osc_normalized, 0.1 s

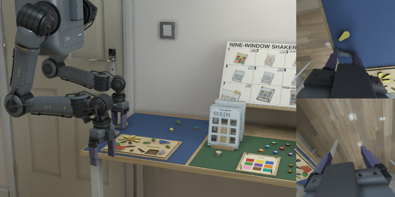R 300 -280 64, 0 0 -100, -34 -94 0, 94. L 205 233 20, 0 -1 -100, 89 -45 0, 47. Base. Camera 835 -1776 720, -23 94 -26, 97 23 0

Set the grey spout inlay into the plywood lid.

[0.000, 0.000, 0.000, 0.000, 0.000, 0.000, -1.00, 0.001, 0.000, 0.036, 0.004, -0.001, -0.017, 0.22, 0.000, 0.000, 0.000]
